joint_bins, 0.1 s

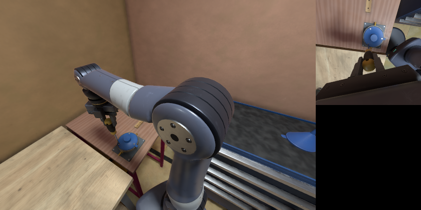R joints -29 13 77 0 89 57, 405 189 235, 1 0 -100, -47 -88 0, 31. Torso joints 476. Base. Camera 19 121 612, 71 -30 -64, -39 -92 0

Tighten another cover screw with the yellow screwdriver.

128 127 128 129 128 82 49 128 128 128 128
